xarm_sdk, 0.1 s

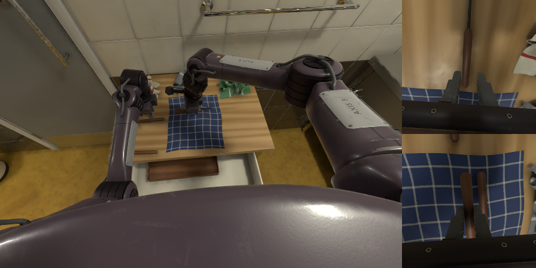R 575 1 176, 18 17 -97, 98 0 18, 15. L 569 163 186, 9 -1 -100, 100 0 9, 25. Base. Camera 121 -6 787, 47 -5 -88, -11 -99 0
right.set_servo_cartesian([574.6, 1.2, 176.3, 169.4, -9.6, 91.6])
right.set_gripper_position(113)
left.set_servo_cartesian([568.9, 163.1, 186.0, 175.0, 0.3, 89.7])
left.set_gripper_position(197)
base.move(0.0, 0.0, 0.0)

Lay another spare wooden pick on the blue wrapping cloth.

right.set_servo_cartesian([575.1, 3.0, 154.5, 169.2, -9.7, 91.6])
right.set_gripper_position(0)
left.set_servo_cartesian([565.6, 176.0, 173.3, 175.1, 0.1, 89.7])
